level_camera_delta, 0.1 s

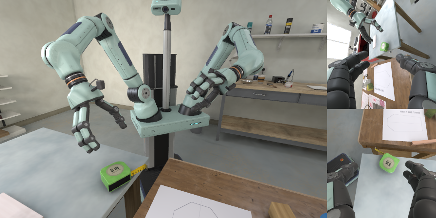R -178 250 453, 49 85 -19, -35 -1 -94, 128, tips 0 -76 176, 15 74 178, -15 74 178. L 119 162 546, -82 47 -33, 21 78 59, 74, tips 0 51 177, 15 -45 178, -15 -45 178. Camera 395, 0 34 94, 100 -1 0

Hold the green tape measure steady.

R515518476505498520501t500499501i500501500m500501500 L483508493488506491499t500499500i500500500m500500500
